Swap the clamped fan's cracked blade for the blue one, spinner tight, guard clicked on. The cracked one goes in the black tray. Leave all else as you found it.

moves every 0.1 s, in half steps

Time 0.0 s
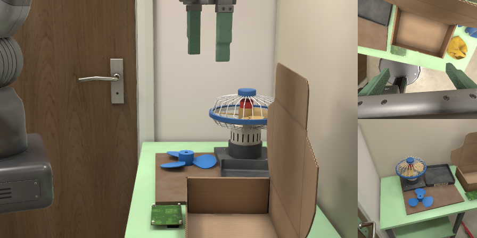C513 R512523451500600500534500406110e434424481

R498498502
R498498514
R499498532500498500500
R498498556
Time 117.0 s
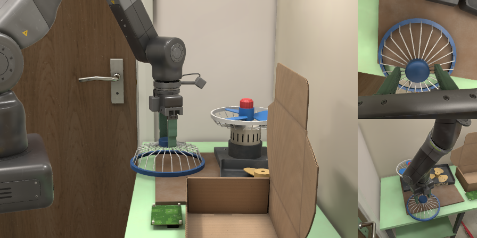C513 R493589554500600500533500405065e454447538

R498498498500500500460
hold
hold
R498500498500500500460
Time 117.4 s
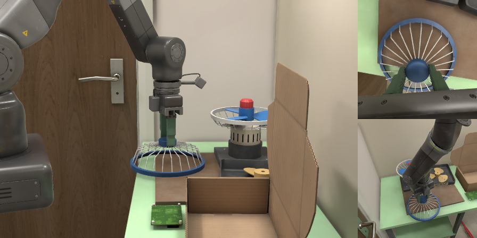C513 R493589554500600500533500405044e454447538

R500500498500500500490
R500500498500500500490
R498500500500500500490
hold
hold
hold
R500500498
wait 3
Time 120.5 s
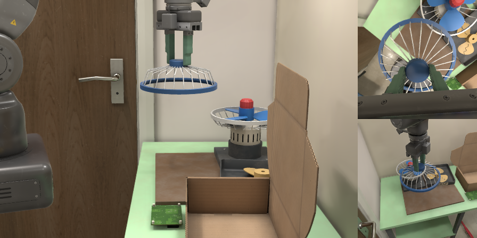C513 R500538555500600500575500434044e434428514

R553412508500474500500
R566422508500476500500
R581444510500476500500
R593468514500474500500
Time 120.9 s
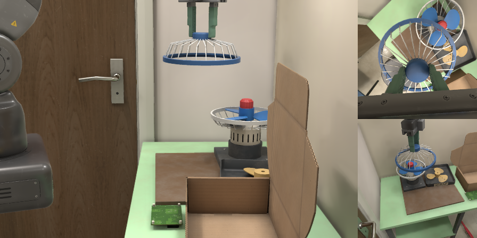C513 R517520558500600500588500452044e439430514

R597502514500474500500
R593532512500474500500
R581558510500474498500
R565574510500476498500
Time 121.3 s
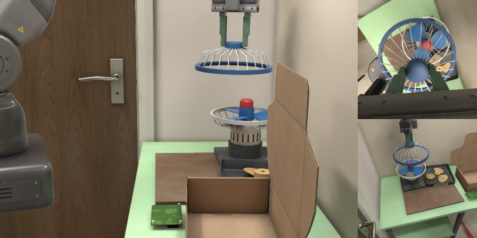C513 R536529561499600500595501470044e455440522

R547586507500476498500
R536594503500474498500
R522588501500474498500
R510574499500476500500
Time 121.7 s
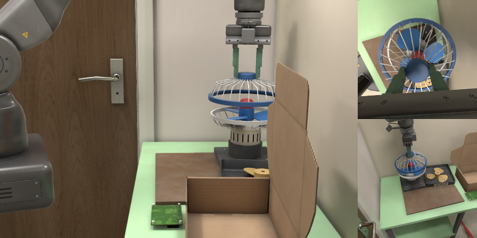C513 R544549562500600500599500489044e466449528

R502552498500480500500
R500534498500486498500
R498524500
R498520500500498500500
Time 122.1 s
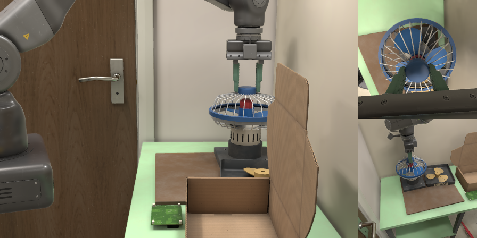C513 R544557562500600500600500498044e469453530

hold
R498502498
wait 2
R498512498
R498524498
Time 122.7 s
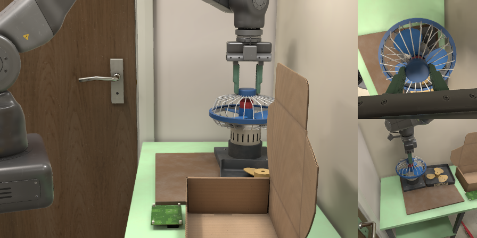C513 R544557562500600500600500498044e470453530

R498534498
R498542498
R499542496
R499542496500500502500
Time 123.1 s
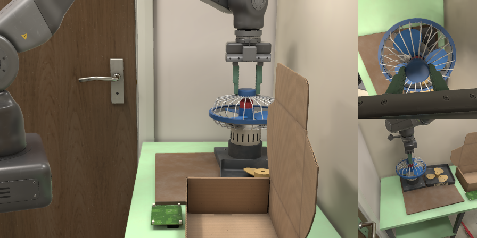C513 R544558562501600500600499498044e470454530

hold
hold
R499528496
R499516496
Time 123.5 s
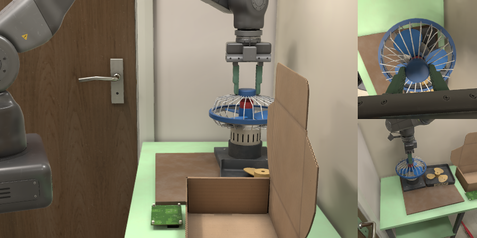C513 R544558562501600501600499498044e470454530

R499506496
R499496496
R499494496
hold
hold
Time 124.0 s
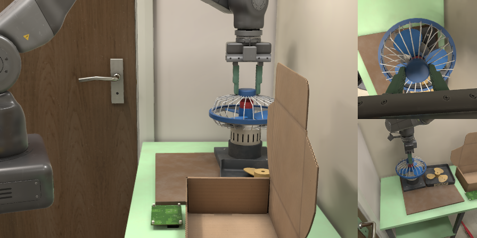C513 R544558562501600500600499498044e469453530

R499494496500500502528
hold
hold
hold
hold
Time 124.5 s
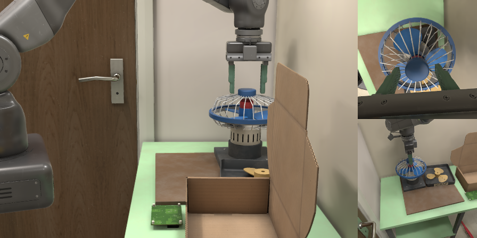C513 R544557562500600500600500498072e469453530

hold
R498500500
hold
hold
hold
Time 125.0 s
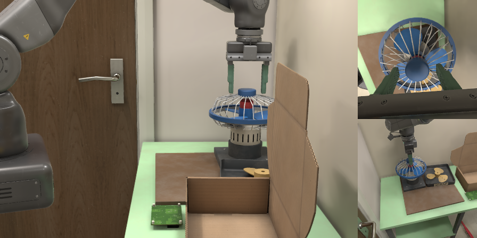C513 R544557562500600500600500498072e469453530

R498478498
R498454498
R498430498
R498418498
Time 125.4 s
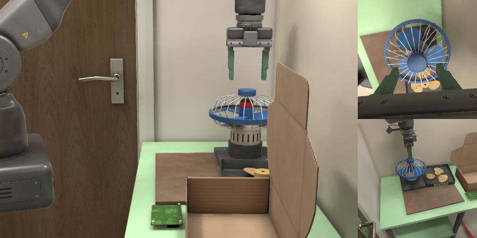C513 R544546562500600500600500498072e467450528

R498428500
R498452500
R500476500
R498492498
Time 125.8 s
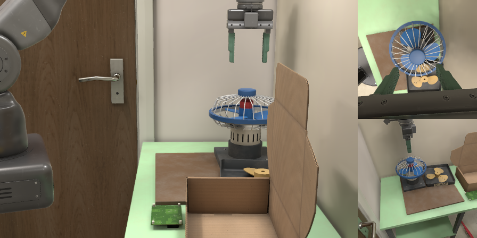C513 R544537562500600500600500498072e464447526

R498498498
hold
hold
hold
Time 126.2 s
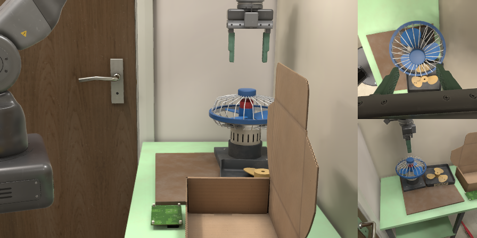C513 R544537562500600500600500498072e464447526

hold
hold
hold
hold
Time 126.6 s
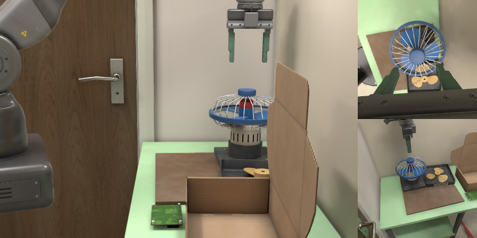C513 R544537562500600500600500498072e464447526

done
